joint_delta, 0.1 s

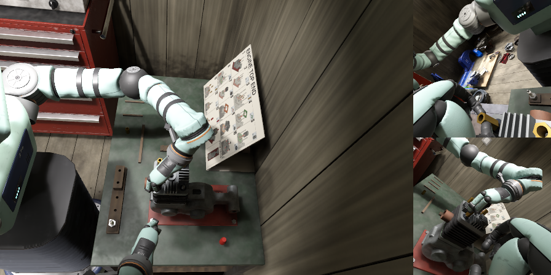R joints 70 80 -28 112 138 -78 5, 475 -186 1081, 8 20 -98, 36 91 21, 14, tips 14 20 91, 14 58 92, 6 36 62. L joints 101 30 -52 68 161 -116 -25, 486 -36 1049, -4 -4 -100, 66 75 -6, 3, tips 14 -28 91, 15 -49 92, 6 -38 52. Torso joints 179. Base. Camera 512 -331 1797, 12 51 -85, 99 -2 13

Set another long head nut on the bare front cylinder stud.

R503499499501499499503499t500500500i500500500m500500500 L449525564594367581626498t500500499i500500499m500500500 B500500500
